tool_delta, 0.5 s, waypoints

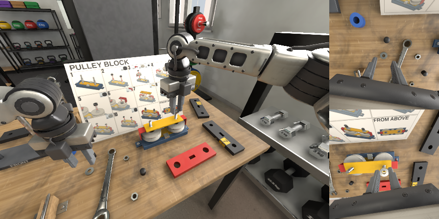R 44 258 363, 0 100 0, 83 0 56, 23. L -234 320 192, 0 100 0, 98 0 18, 38. Base. Head 0 36. Camera 379, 0 58 81, 100 0 0

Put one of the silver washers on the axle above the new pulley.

R500500512500500500477 L500500500500500500500 B500500500 E500500
